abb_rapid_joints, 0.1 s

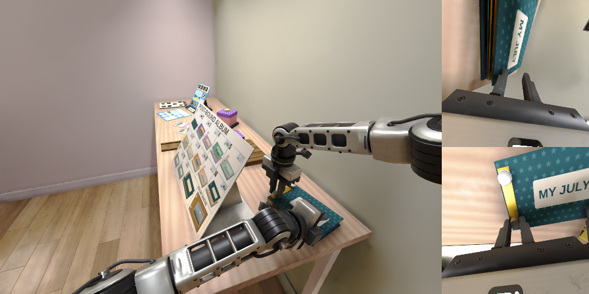R joints 96 29 -118 63 -73 70 93, 565 -232 847, 0 0 -100, -89 -45 0, 19. L joints 46 -12 -73 70 -148 34 100, 432 -300 857, 35 -82 -46, 18 -42 89, 30. Torso joints 377. Base. Camera 130 -8 1276, 87 -8 -49, -9 -100 0
T_ROB_R: MoveAbsJ [95.8,28.8,-118.4,62.8,-73.2,70.1,93.2], vmax, fine, tool0;
T_ROB_R: g_MoveTo 18.8;
T_ROB_L: MoveAbsJ [46.4,-12.1,-72.6,70.4,-148.3,33.9,99.9], vmax, fine, tool0;
T_ROB_L: g_MoveTo 30.1;
Set_torso [377.3];
Set_base [0.0,0.0,0.0];

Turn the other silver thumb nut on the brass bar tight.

T_ROB_R: MoveAbsJ [96.1,28.4,-119.4,62.6,-72.3,69.7,110.7], vmax, fine, tool0;
T_ROB_R: g_MoveTo 14.8;
T_ROB_L: MoveAbsJ [46.5,-12.1,-72.8,69.9,-148.0,34.1,99.8], vmax, fine, tool0;
T_ROB_L: g_MoveTo 30.4;
Set_base [-0.1,0.0,0.0];
